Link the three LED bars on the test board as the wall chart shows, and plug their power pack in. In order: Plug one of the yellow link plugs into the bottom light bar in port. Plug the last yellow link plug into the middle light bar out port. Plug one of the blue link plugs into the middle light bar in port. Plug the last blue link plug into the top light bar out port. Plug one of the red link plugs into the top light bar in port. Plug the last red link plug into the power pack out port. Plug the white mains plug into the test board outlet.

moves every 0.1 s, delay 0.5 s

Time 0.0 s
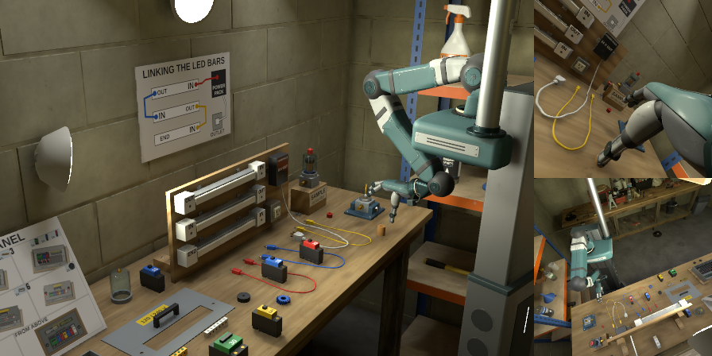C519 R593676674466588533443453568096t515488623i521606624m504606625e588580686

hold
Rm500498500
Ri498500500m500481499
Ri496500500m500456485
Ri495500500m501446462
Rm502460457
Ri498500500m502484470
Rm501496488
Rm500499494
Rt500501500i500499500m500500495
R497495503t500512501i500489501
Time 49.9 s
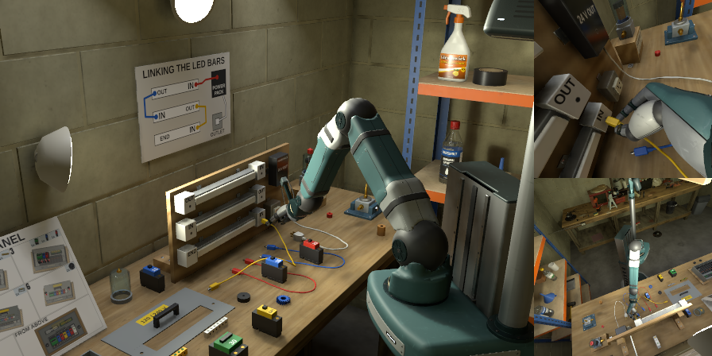C519 R504687667420553529552537577000t509536624i516557626m507544566e555581580

R494499507t509520493i504480491m500501499
R492499508t509521493i504479491
R491500507t510522493i504479491m500500498
Rt511523492i504478490
hold
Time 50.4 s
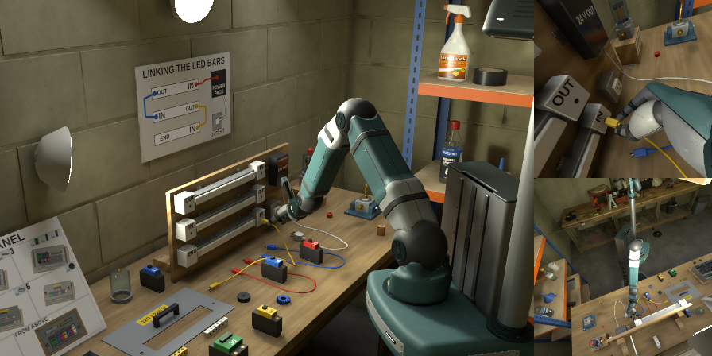C519 R505687667420553529552536577000t508536624i516556626m507544566e555581580

R493501504
hold
hold
R496500502m500501499
R499500500500500500500t511516495i502484493m500500501
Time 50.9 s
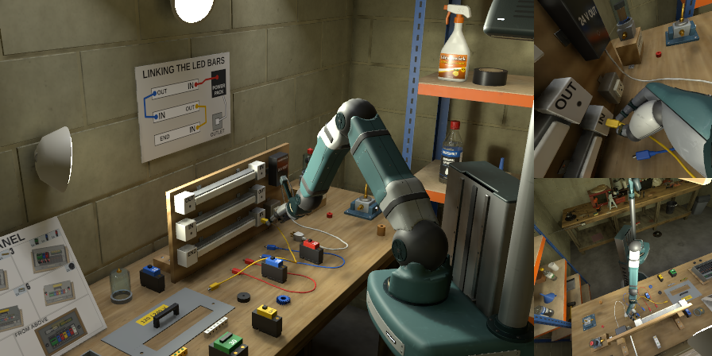C519 R504686669420553529552537577000t506537623i517555626m507545564e554581580

Rt510501499i500499498m500500502
Rt508488501i498513500m500499506
R499500501t508486501i498515500m500499509
Rt508486501i498515500
Rt503493501i500506500m499500505
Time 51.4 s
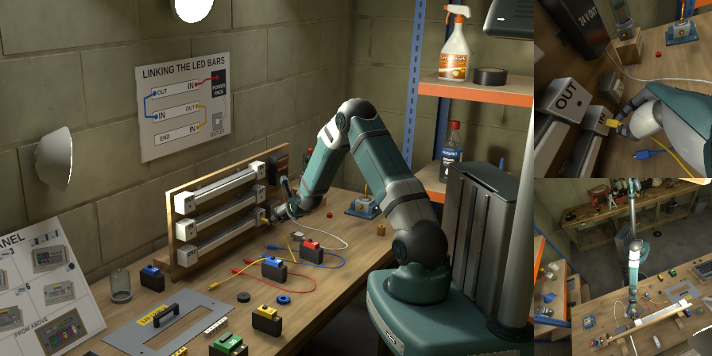C519 R504686668420553529552537577000t506537623i517556626m507545563e555581580

Rt500498500i500501500
R502499500t499500500i500500501m500500501
R508493497500501500500i499500500
R515484493i500500499
R518476485501499497500i500500499
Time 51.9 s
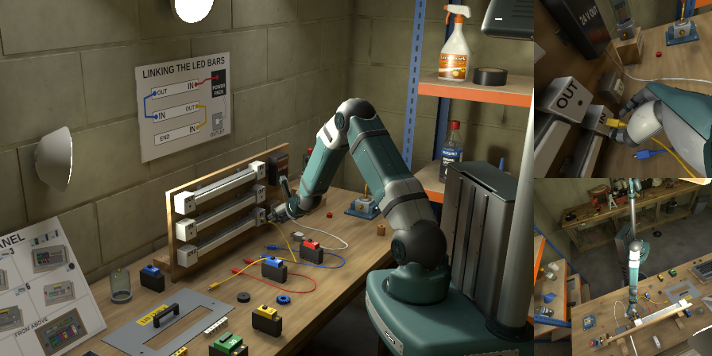C519 R504686668420553529552537577020t516522624i515572625m507543573e555581580

R514475477501495493500
R496483471503487488500
R476492469504480484500
R466498468504476483500
R465500467505476483500
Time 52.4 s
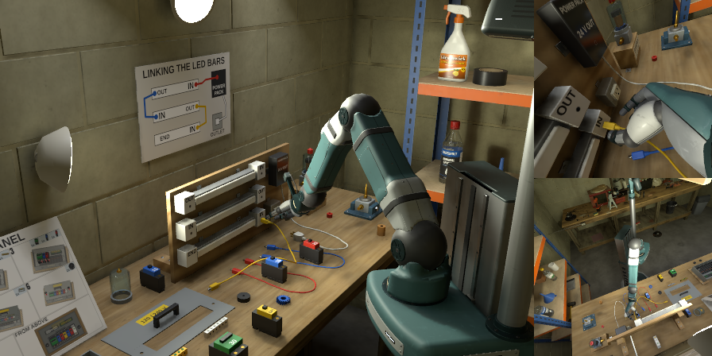C519 R508682666421554530553536577021t515521624i515572625m506543574e557578578

R466499466505475484500
R466499466505475484500
R467499466506475485500
R468499465507475485500
R470500463507474485500
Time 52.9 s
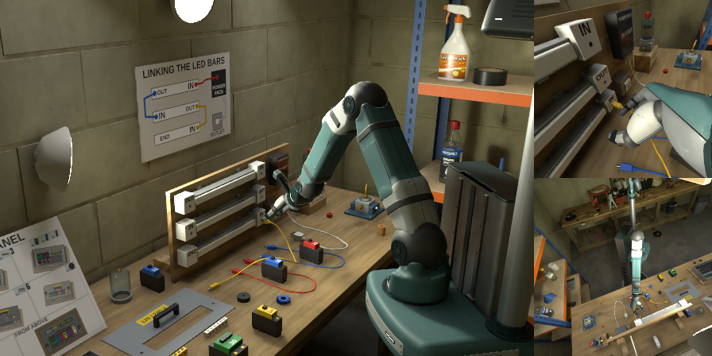C519 R502676650430571511535519592022t515521624i515572625m506543574e558569567

R471500463507474486500
R473500463507475487500
R475500462507475487500
R476500461507474487500
R477501461508474488500
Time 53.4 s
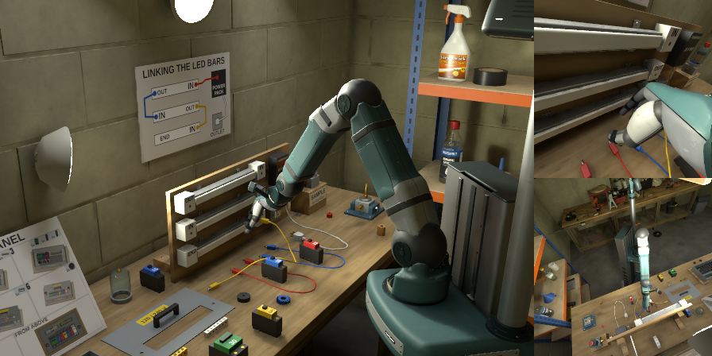C519 R486677632453588493493504600022t515521624i515572625m506543574e553566560

R478502461508474489500
R479506462508475489500
R481514467507478491500
R485522473505482493500
R491524483503489496500
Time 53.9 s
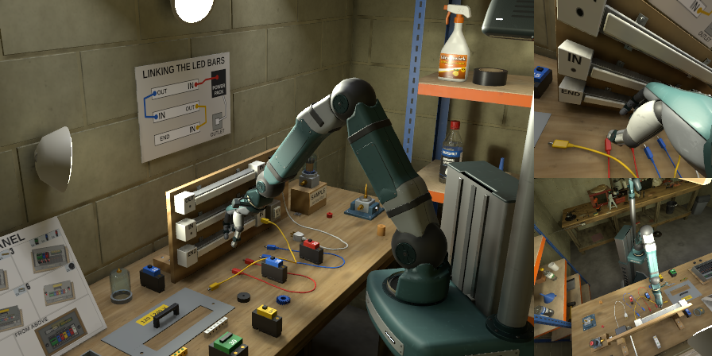C519 R475677613481598491448498585022t515521624i515572625m506543574e548564553

R495521491
R498513496500499500500
hold
hold
R500500500
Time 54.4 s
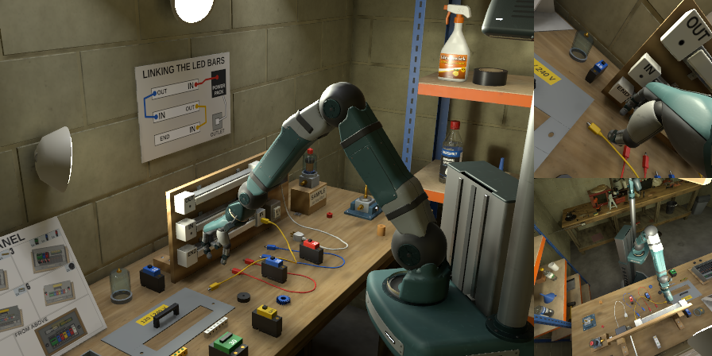C519 R467684597500600499419500558022t515521624i515572625m506543574e542566549

hold
hold
hold
R500508500
R499518500
R499523500
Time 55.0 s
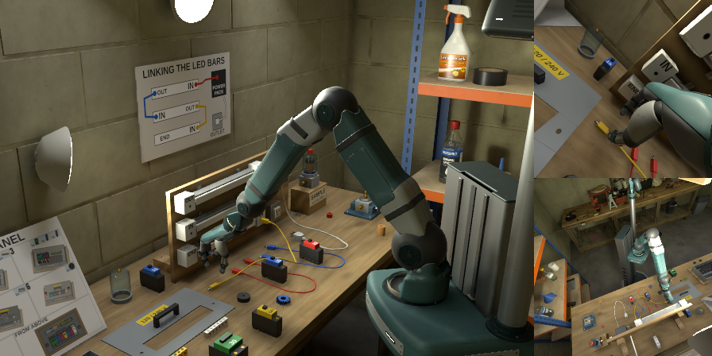C519 R466689596500600500418500557022t515521624i515572625m506543574e538569550

R499523500
R500521500
R500517500
R499510501
hold
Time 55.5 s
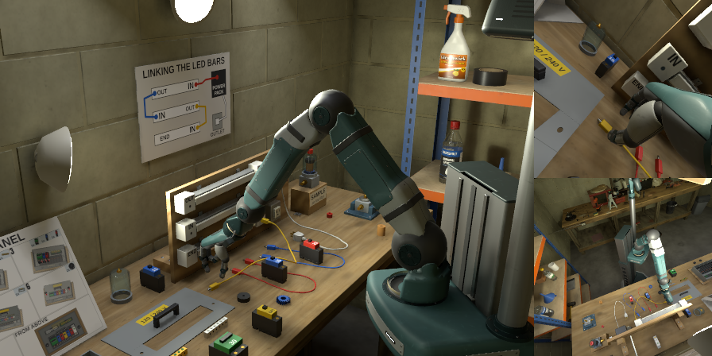C519 R466694596500600500418500557022t515521624i515572625m506543574e536571552

R500500500
Rt500505499i500496500
Rt500507499i501495500m500500497
Rt500509499i501493499
Rt501507499i501493499m500500497
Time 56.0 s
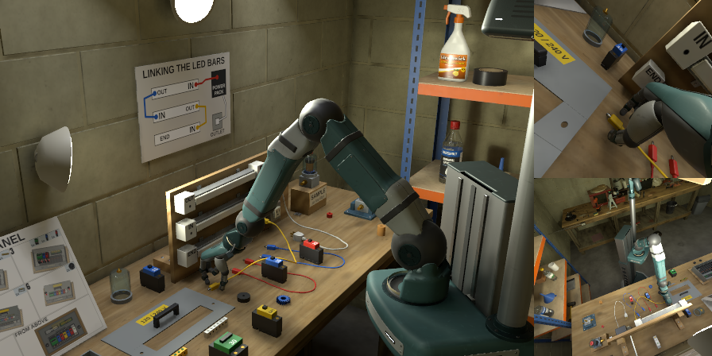C519 R465702596500600500418500557022t515521624i515572625m506543574e532576555

Rt500506499i500494499m500500497
Rt500505499i500496499m500500497
Rt499499502i499500502m500500504
Rt499498502i499501502
Rt500500501i500499501
Rt500504500i500495500
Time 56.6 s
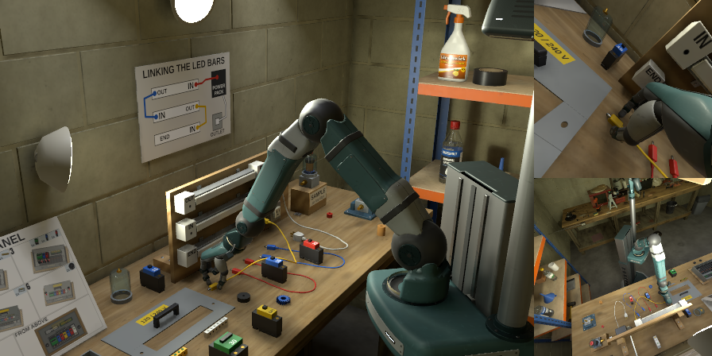C519 R465702596500600500418500557009t516530623i516565624m507543571e532576555

Rt500505500
Rt500504500i501494500
Rt500502499i500497499
Rt500506498i501493497m500500498
Rt501509497i502491496m500500497
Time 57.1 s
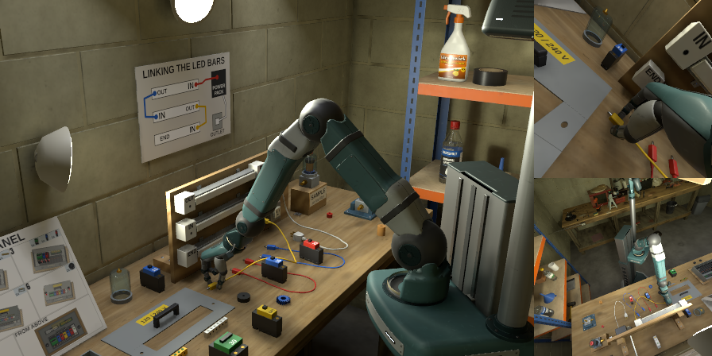C519 R465702596500600500418500557007t515531624i516563626m507543574e532576555

Rm500500497
R501500500498503501500t501509497m500500497
R501500501496507503500m500500497
R501500501494511505500i501491498m500500497
R501500502493514507500
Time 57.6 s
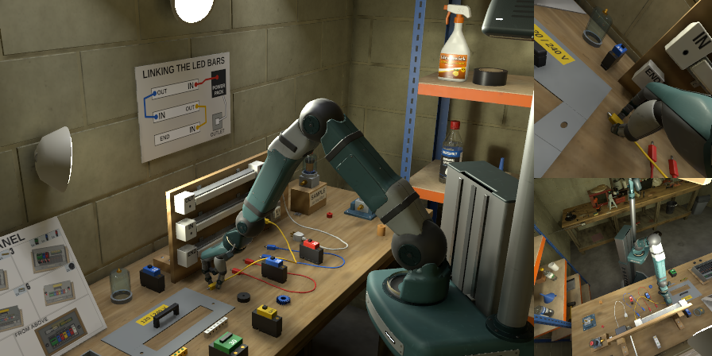C519 R465702596500600500418500557003t515534624i516559626m507543574e532576555

R502500502491517509500m500500497
R503501501490519511500
R503501501490520512500t502508498m500500497
R504502501491519513500
R504502501492518514500m500501498
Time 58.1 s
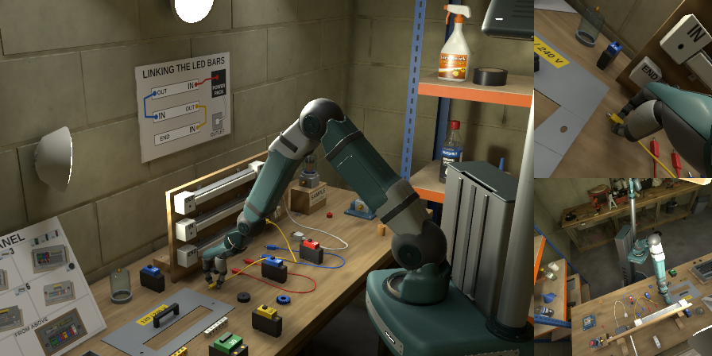C519 R466702596496600495423500564002t515535624i516559625m507544569e532576555

R504503500492518516500
R504504500493517517500
R504504499494516518500
R504504499494514520500
R503505499495513521500
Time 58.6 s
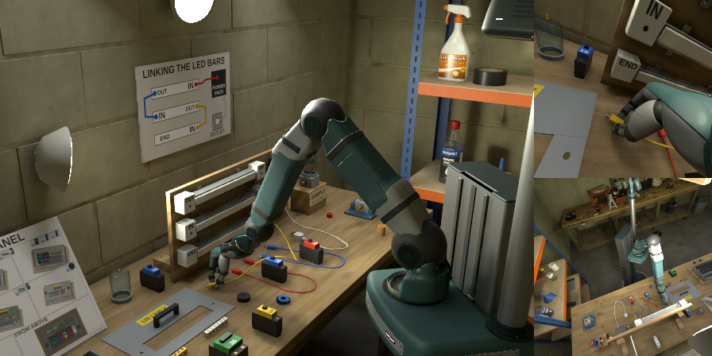C519 R466702596472595484449500586002t514535624i516559626m507544565e533576557

R503505499496511520500
R503505499497509519500
R502505499498507517500
R502504499499505514500
R501503499500502508500
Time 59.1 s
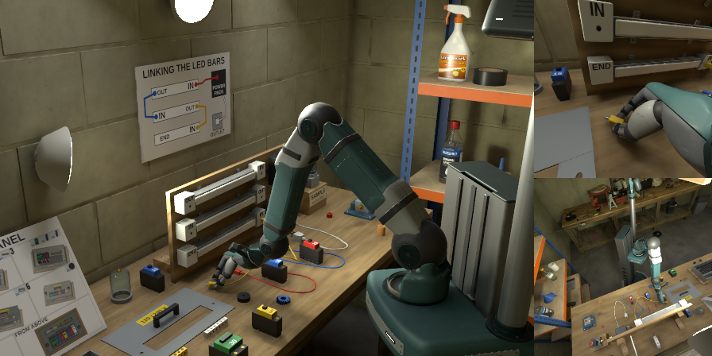C519 R467702596439578486477500597002t515535624i516559626m507545564e530580559

R501502500500501503500
hold
hold
Rt502510497i501489496m500500499
Rt503515495i502484494
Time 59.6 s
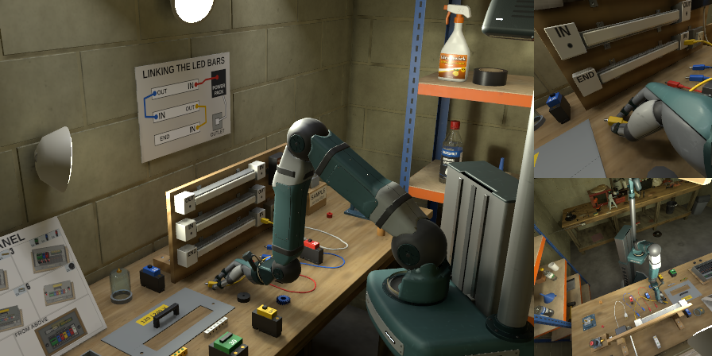C519 R467703596416553493492500600002t516535624i516559626m507545564e525590564

Rt503516495
hold
Ri502484494
hold
R500500499
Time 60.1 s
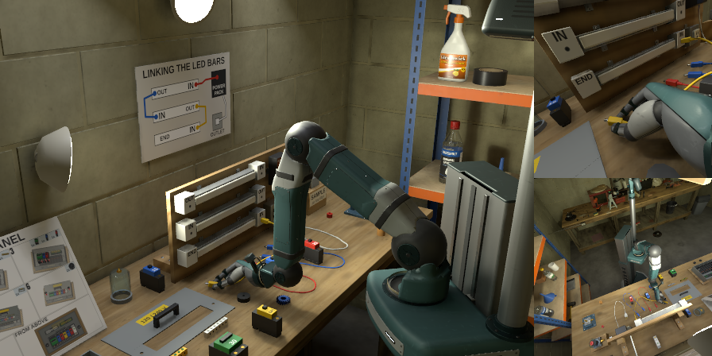C519 R467703596414551494493500600002t516535624i516559626m507545563e524591564

R501490499
R502478498
R503464498
R505455498
R508448504499502499500
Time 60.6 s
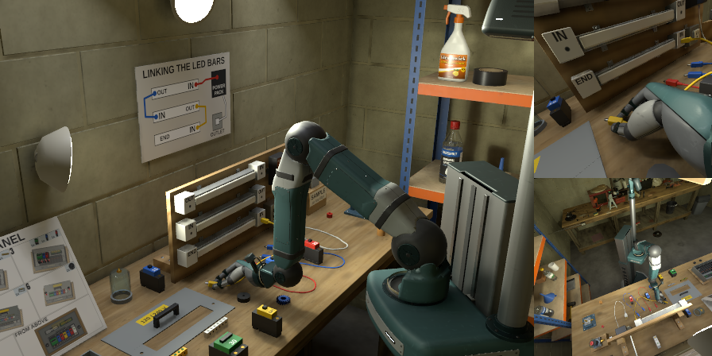C519 R467703596414551494493500600001t516535624i516559625m507545563e524591564

R513448513496504497500t501516494
R519462531493509495500
R524479547490513494500
R526489556488515494500
R529491557487515494500
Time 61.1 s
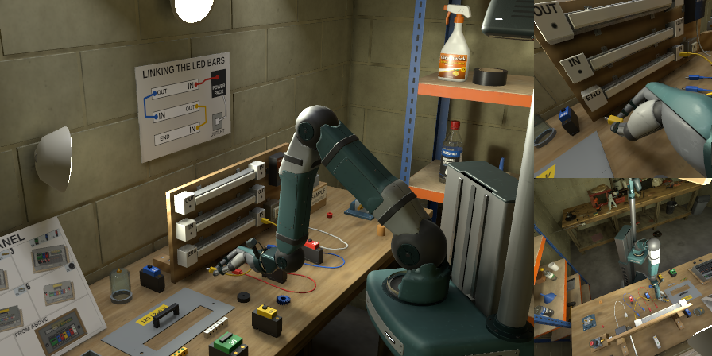C519 R468689595414551494493500600001t517535624i516559625m507545563e531579559

R533491556487516494500
R536491556488516495500
R539491554488515495500
R541491552488515495500
R542492550488515496500
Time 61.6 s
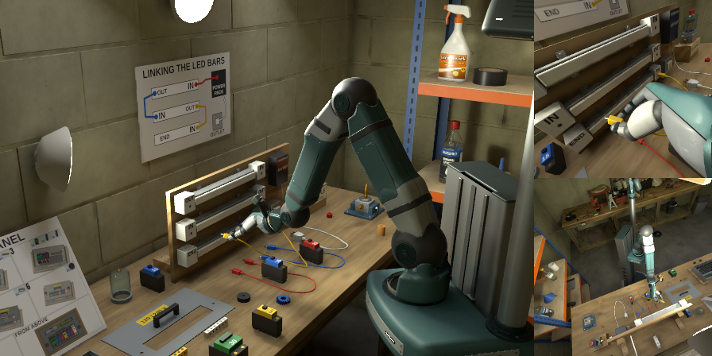C519 R480672616419558502514517598001t517536624i516559625m507545563e552563554

R541493549488515497500
R531495547490512497500
R519496542492508498500t500516494i503483493
R504499532495504499500
R494501521
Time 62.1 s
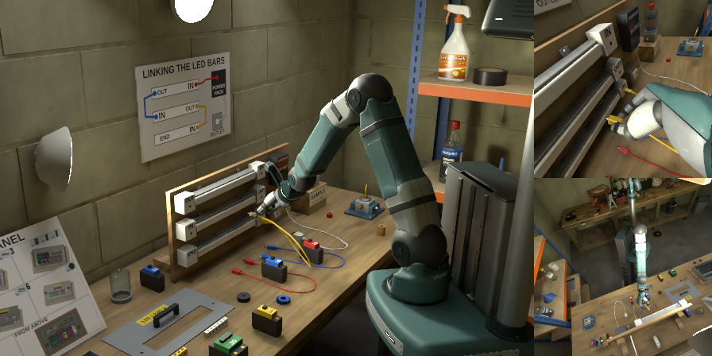C519 R497668641425566508539534586001t517536624i516559625m507545563e559563558

R494501510499500500500
R498500503500500500500
hold
hold
hold
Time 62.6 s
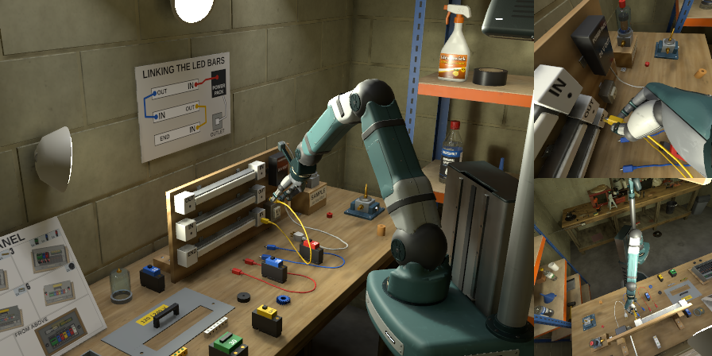C519 R508666664430571510556545570001t516535624i516558625m507545563e560569569

hold
hold
R499500501500499499500
R498500502500498499500
R497500502500498499500
R497500502500498499500
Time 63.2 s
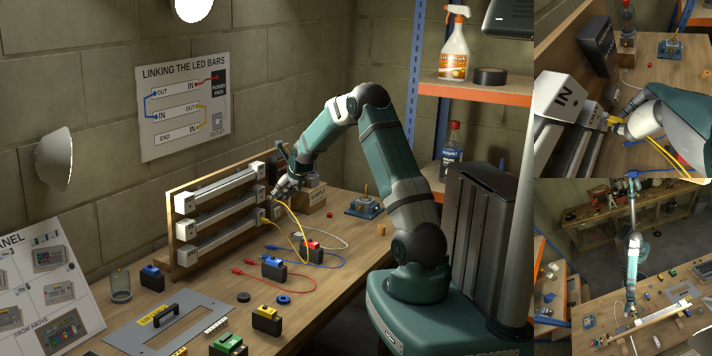C519 R507666666430571510556545570001t516535624i516558625m507545563e560570570

R497500502
R496500503500499499500
R495500503
R494500504
R493500504499500500500
R494500503
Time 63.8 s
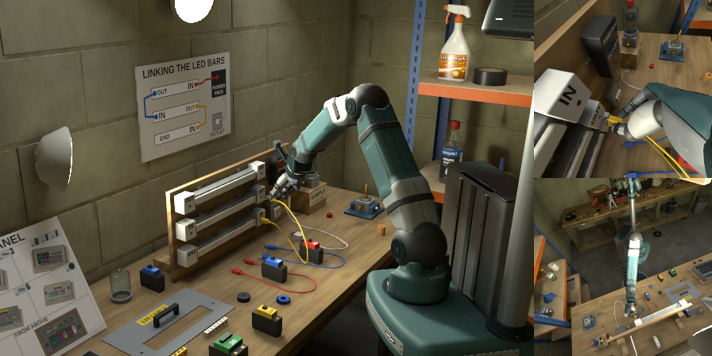C519 R506666666431572508554544571001t516535624i516558625m507545563e559571571

R495500502
R496500501
hold
hold
hold
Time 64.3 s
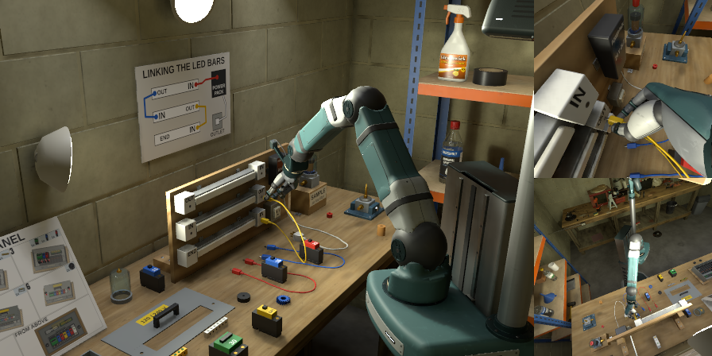C519 R504667668431572506554545571001t515535624i516559625m507545563e558572573

Rt503522491i504476490
R496500500t504523491i505475489
R495500501501499500500t504523490
R493499501i504474488
R493499502
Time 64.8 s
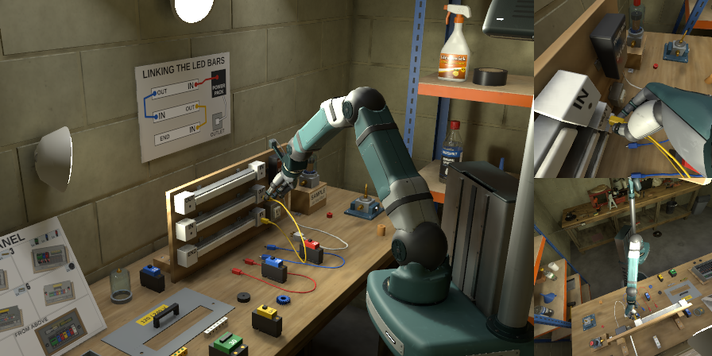C519 R503666668431572506554545571001t514536624i516559625m507545563e558573573

R492499503
R491499504
R490499504
R490500504501499500500
hold
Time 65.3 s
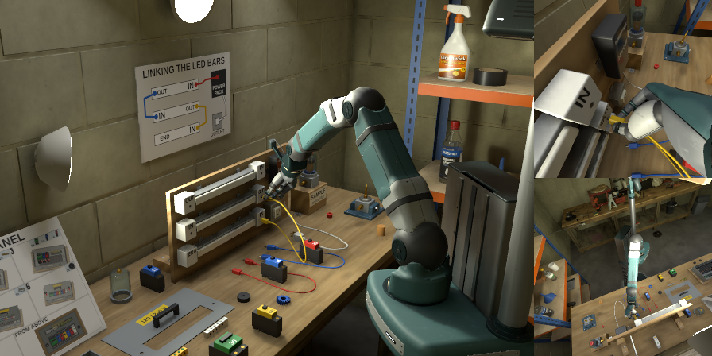C519 R503666668431572506553545572000t515537623i516559625m507545563e558573573

hold
hold
hold
R495500501500500500500t503511496i502486495
R498500500t501500500i500499500
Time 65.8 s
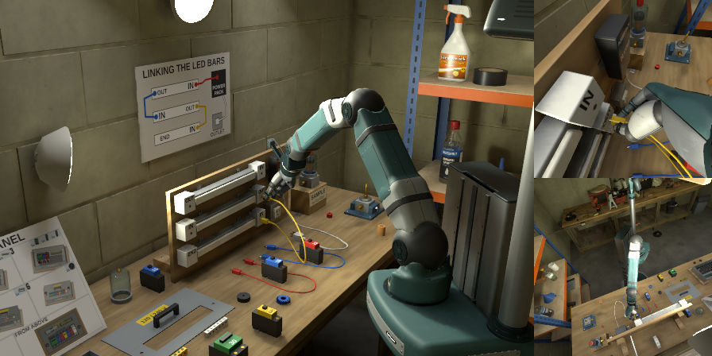C519 R502666669432573505553545572000t512538623i515560625m507545563e557574574

R499500500t500498500i500502500
Rt500497500i500502500
R501500500501500501500
R503500499502501502500
R504500498503501502500
R503501498503501502500
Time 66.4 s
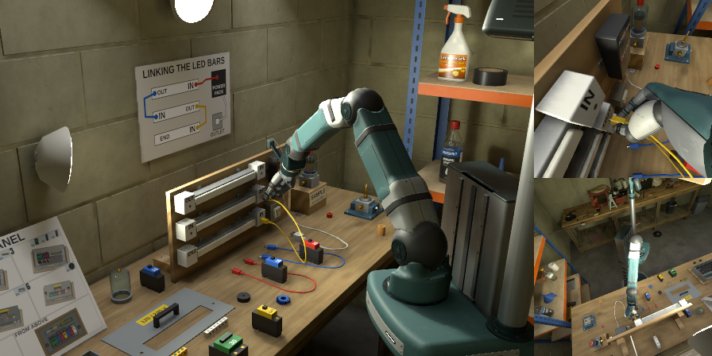C519 R502666669432573505553545572001t511537623i515562626m507545563e557574574

R503501498503501502500
R503501498503501502500
R503500497503501502500
R502500497503501502500
R502501498
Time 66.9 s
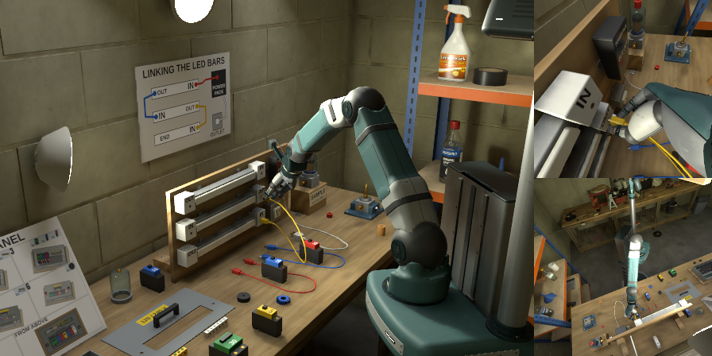C519 R503666669430571508553543573005t511535623i515563626m507545563e558573573

R502501498502501501500
R502501498503501502500t501499500m500500501
R503501498503501502500
R503501498503501502500
R502500498503501502500t501499501m500501503
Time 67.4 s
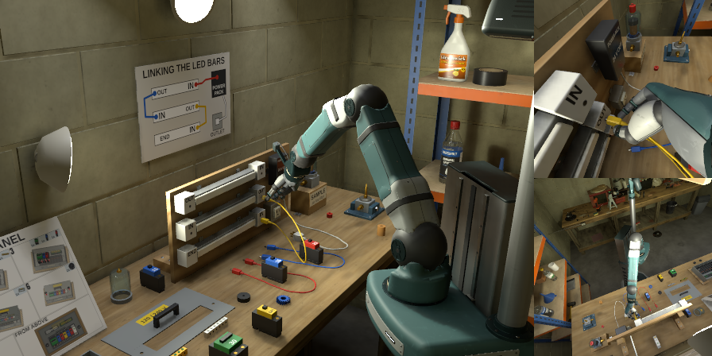C519 R504667668428568514553541574005t511534623i515563626m507545563e559571571

R502500497503501502500t502498501m500500504
R502500498m500500505
R502501499501500501500t502498501m499499507
hold
Rm500499504
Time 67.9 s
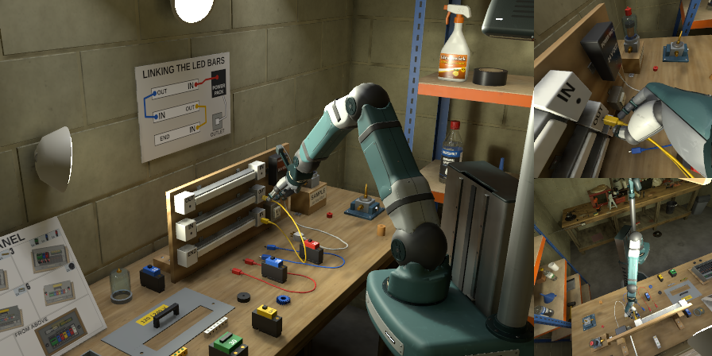C519 R506667667426565518553540575006t512533623i515564626m507545564e559570570

R500500500500500500500m500500502
hold
Rm500500501
hold
hold
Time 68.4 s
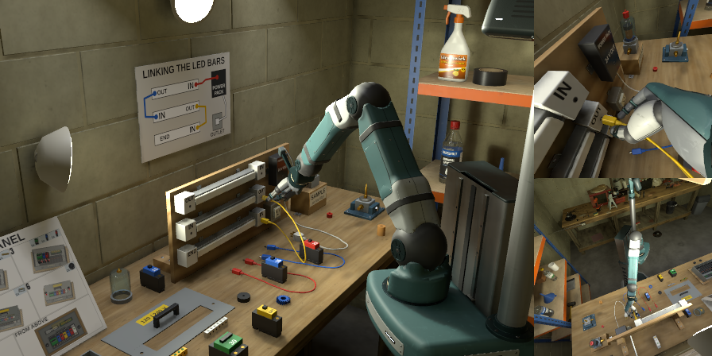C519 R506667667425563520553538576008t515530624i515564626m506543573e560569570

R500501499
hold
R500501500
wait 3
Rt500506500i500493500
hold
Rt500505500i501493500
Rt500501500i501494500
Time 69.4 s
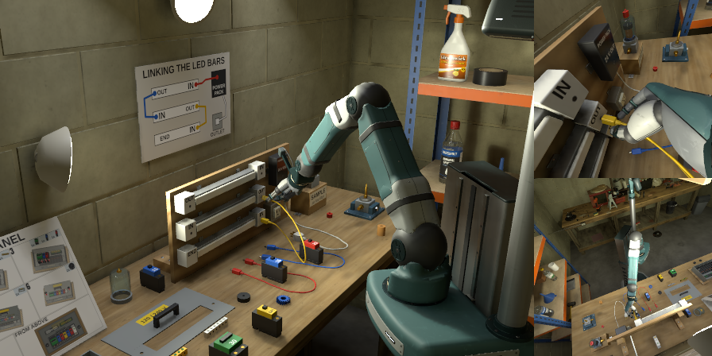C519 R506668667425563520553538576008t515530625i515564626m506543574e560570570

Rt501505499i501493498
Rt501509497i502490496m500500497
R498499501t502511496i502491495
R497497502t502511496i502491496m500500497
R495497503500499500500t502511496i502489496m500500497
R492498503t502512496i502486495m500500497
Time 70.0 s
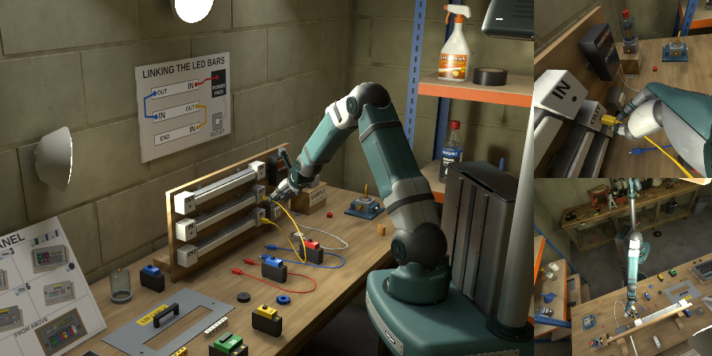C519 R506667667425563520553538576001t515534625i516558627m506543574e560570570

R490499504t502513495i502485494m500500497
R488499505501499500500i503484494m500500497
R488500505i503483494m500500497
Rm500500497
hold
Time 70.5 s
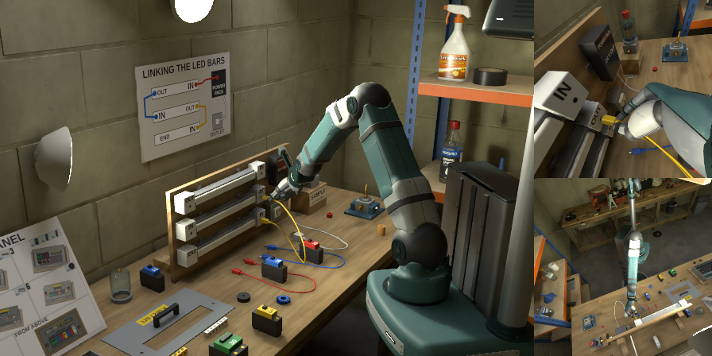C519 R506667667425563520553539576000t515537624i516556625m506544570e560570570

Rt506514496m500501497
hold
hold
R495499503t506519493i504478490
R497499503t506520493i504477490
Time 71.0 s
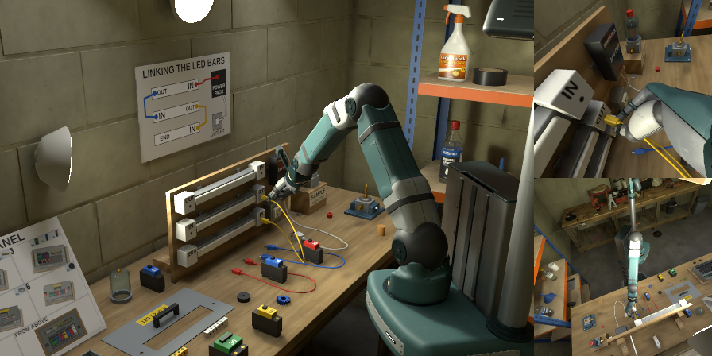C519 R504667667425563519552539576000t511537623i516557626m507544566e559570570

Ri504477490
hold
R495499503
R493499504
R492499504
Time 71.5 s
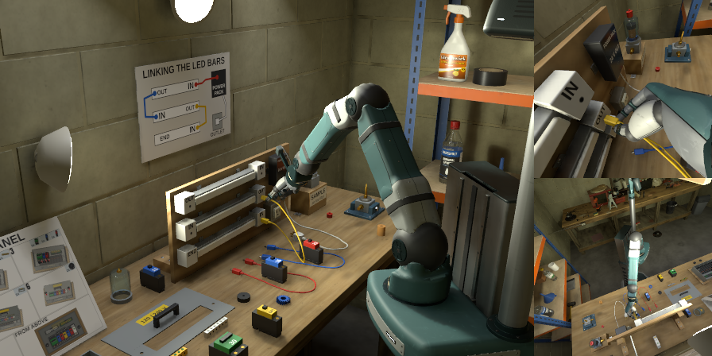C519 R505667668425563519552538576000t511537623i517557626m507545563e559570570

R491500504
R491500504
R491500503
hold
hold
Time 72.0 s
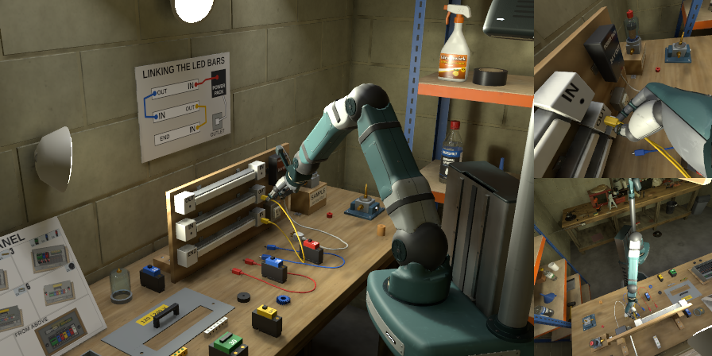C519 R504667668425563519552538576000t509537623i516557626m507545563e559571571

R491501503
hold
R491500503501499500500
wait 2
R495500501
R498500500500500500500t508512496i503485494m500500502
R498500500t507497500i501501498m500499504
